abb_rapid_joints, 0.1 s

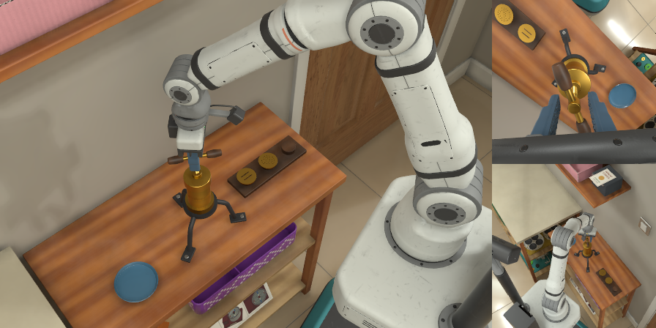R joints -18 22 110 0 48 167, 523 148 274, 0 0 -100, -51 86 0, 36. Torso joints 528. Base. Camera 55 685 1221, 32 -49 -81, -84 -55 1
MoveAbsJ [-17.7,21.8,109.7,0.0,48.4,167.3], vmax, fine, tool0;
g_MoveTo 36.3;
Set_torso [527.5];
Set_base [0.0,0.0,0.0];

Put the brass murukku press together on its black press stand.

MoveAbsJ [-17.7,20.8,109.0,0.0,50.2,159.8], vmax, fine, tool0;
Set_base [-0.2,0.0,0.0];
